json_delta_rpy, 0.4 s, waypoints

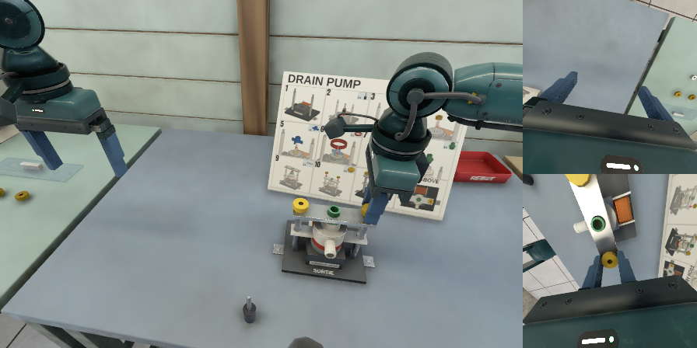R 433 -124 951, 0 0 -100, 100 -8 0, 26. L 402 348 1014, 0 0 -100, 0 100 0, 110. Base. Head 9 39. Camera 115 13 1267, 77 12 -63, 15 -99 0

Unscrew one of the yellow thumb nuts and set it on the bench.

{"right": {"position": {"x": -1.2, "y": -0.2, "z": 3.0}, "rotation": {"roll": 0.0, "pitch": -0.5, "yaw": 50.9}, "grip": 0.00}, "left": {"position": {"x": -0.5, "y": -0.1, "z": 0.2}}}
